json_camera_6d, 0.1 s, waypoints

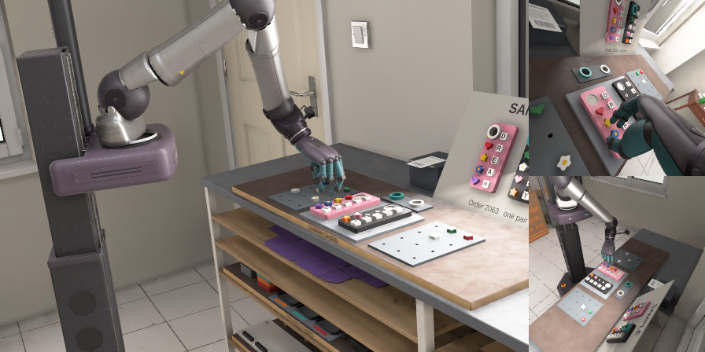R 159 27 1785, 11 95 29, 82 8 -56, 21, tips 15 29 124, 24 64 126, 6 65 126, -10 40 66, -21 40 59. Base. Camera 639, -10 -95 -29
{"arm": {"position": [0.159, 0.027, 1.785], "rotation": [0.556, -0.299, 0.776, 0.824, 0.076, -0.561], "gripper": 0.021, "thumb": [0.015, 0.029, 0.124], "index": [0.024, 0.064, 0.126], "middle": [0.006, 0.065, 0.126], "ring": [-0.010, 0.040, 0.066], "little": [-0.021, 0.040, 0.059]}, "base": [0.000, 0.000, 0.000]}

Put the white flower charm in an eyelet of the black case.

{"arm": {"position": [0.133, 0.025, 1.854], "rotation": [0.597, -0.289, 0.748, 0.796, 0.098, -0.598], "gripper": 0.021, "thumb": [0.014, 0.028, 0.124], "index": [0.024, 0.064, 0.126], "middle": [0.006, 0.065, 0.126], "ring": [-0.010, 0.040, 0.066], "little": [-0.021, 0.040, 0.059]}, "base": [0.000, 0.000, 0.000]}
